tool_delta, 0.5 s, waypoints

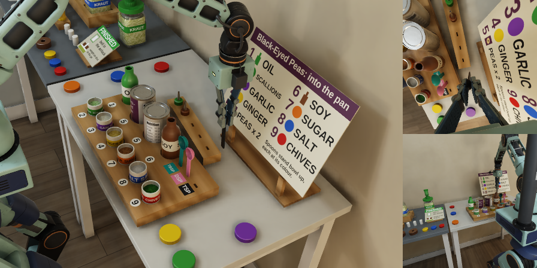R 105 777 962, 0 100 0, 89 0 45, 9. Base. Camera 951, 3 65 76, 100 -5 0

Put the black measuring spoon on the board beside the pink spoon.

R434403512500500495497 B500500500
